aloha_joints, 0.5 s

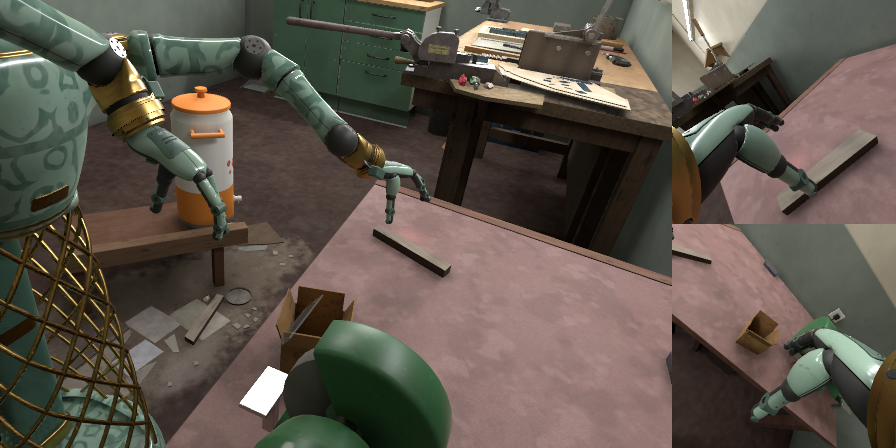R joints 138 7 64 116 89 63 -72, 364 10 932, 0 0 -100, 100 0 0, 81, tips 13 -10 103, 18 89 104, 3 90 105. L joints 101 45 39 64 49 42 -57, 551 425 812, 37 6 -93, -45 -86 -24, 81, tips 13 10 103, 18 -89 104, 3 -90 105. Torso joints 606. Camera 717 -407 1250, -30 81 -51, 91 40 10
[1.756, 0.781, 0.689, 1.117, 0.855, 0.729, -0.989, 1.00, 0.013, 0.010, 0.103, 0.018, -0.089, 0.104, 0.003, -0.090, 0.105, 2.401, 0.115, 1.120, 2.030, 1.545, 1.106, -1.262, 1.00, 0.013, -0.010, 0.103, 0.018, 0.089, 0.104, 0.003, 0.090, 0.105, 0.606]

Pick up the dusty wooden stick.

[1.685, 0.859, 0.841, 1.019, 1.152, 0.654, -1.198, 1.00, 0.013, 0.010, 0.103, 0.018, -0.089, 0.104, 0.003, -0.089, 0.105, 2.401, 0.116, 1.118, 2.031, 1.544, 1.105, -1.262, 1.00, 0.013, -0.010, 0.103, 0.018, 0.089, 0.104, 0.003, 0.090, 0.105, 0.606]
